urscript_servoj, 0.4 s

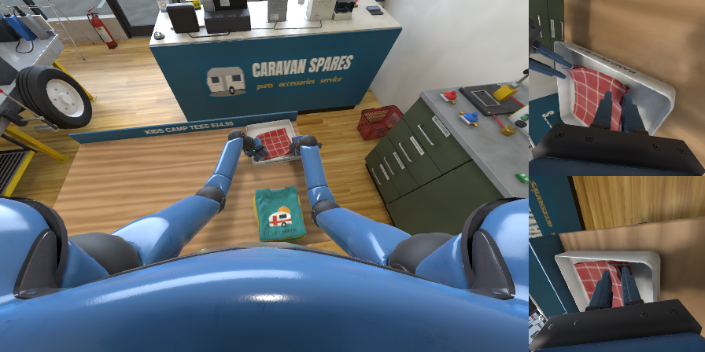R joints -4 22 69 5 -58 -100, 688 -160 47, 54 11 -83, -82 -17 -55, 20. L joints -11 30 57 30 -68 21, 649 4 49, 23 -52 -83, -22 80 -56, 20. Torso joints 722. Base. Head 0 62. Camera 95 0 829, 47 0 -88, 0 -100 0
servoj([-0.0626, 0.3846, 1.2067, 0.0904, -1.0135, -1.7423]) # right
rq_move(200) # right
servoj([-0.1838, 0.5195, 0.9888, 0.5260, -1.1930, 0.3598]) # left
rq_move(200) # left
set_torso([0.722])
set_base([0.000, 0.000, 0.0000])
set_head([0.0006, 1.0825])

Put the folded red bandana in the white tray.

servoj([-0.0624, 0.3429, 1.3790, 0.0845, -1.1431, -1.7291]) # right
servoj([-0.1583, 0.4848, 1.1452, 0.5135, -1.3114, 0.3997]) # left
set_base([0.000, 0.000, -0.0003])
